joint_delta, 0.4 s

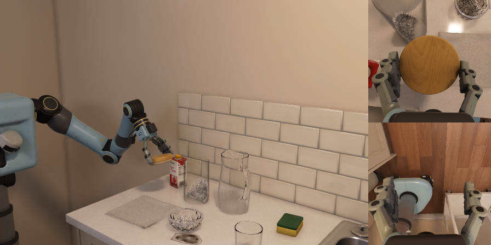R joints 29 0 87 0 -114 0, 515 -241 810, 0 0 -100, 0 -100 0, 104. L joints 38 37 110 36 -106 16, 562 409 1070, 58 4 -81, 8 -100 0, 93. Torso joints 429. Camera 1573 -613 1537, -64 74 -22, 76 65 -1

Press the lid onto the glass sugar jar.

R500500500501500500500 L671409287363496399491
